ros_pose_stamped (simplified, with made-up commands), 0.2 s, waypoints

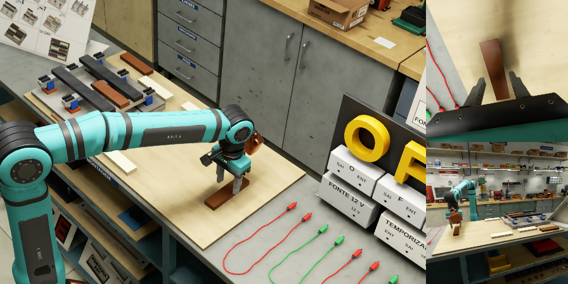R 594 -120 916, 0 0 -100, -11 99 0, 52. Camera -250 -962 2119, 51 55 -66, 77 -64 5
pose: {position: {x: 0.5936, y: -0.1197, z: 0.9158}, orientation: {x: 0.056, y: -0.998, z: -0.001, w: 0.000}}
gripper: {position: 0.0520}

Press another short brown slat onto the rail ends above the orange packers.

pose: {position: {x: 0.5935, y: -0.1202, z: 0.8926}, orientation: {x: 0.056, y: -0.998, z: -0.001, w: 0.000}}
